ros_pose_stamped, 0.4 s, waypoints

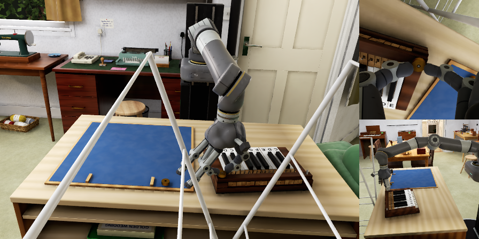R 825 46 68, 0 0 -100, 39 -92 0, 17, tips 0 -22 158, 30 118 163, 0 19 161, -30 121 160. Base. Camera 1553 -66 570, -91 -3 -42, -4 100 3
pose: {position: {x: 0.8248, y: 0.0456, z: 0.0678}, orientation: {x: 0.980, y: 0.197, z: 0.001, w: 0.000}}
gripper: {position: 0.0173}
thumb: {thumb_x: 0.0000, thumb_y: -0.0221, thumb_z: 0.1582}
index: {index_x: 0.0303, index_y: 0.1184, index_z: 0.1625}
middle: {middle_x: 0.0000, middle_y: 0.0185, middle_z: 0.1606}
ring: {ring_x: -0.0303, ring_y: 0.1212, ring_z: 0.1597}
base: {forward: 0.0000, left: 0.0000, turn_left: 0.000}

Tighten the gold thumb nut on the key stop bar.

pose: {position: {x: 0.8249, y: 0.0457, z: 0.0676}, orientation: {x: 0.983, y: 0.184, z: 0.001, w: 0.000}}
gripper: {position: 0.0026}
thumb: {thumb_x: 0.0000, thumb_y: -0.0139, thumb_z: 0.1535}
index: {index_x: 0.0303, index_y: 0.1094, index_z: 0.1695}
middle: {middle_x: 0.0000, middle_y: 0.0025, middle_z: 0.1526}
ring: {ring_x: -0.0303, ring_y: 0.1090, ring_z: 0.1693}
base: {forward: -0.0001, left: 0.0000, turn_left: 0.000}
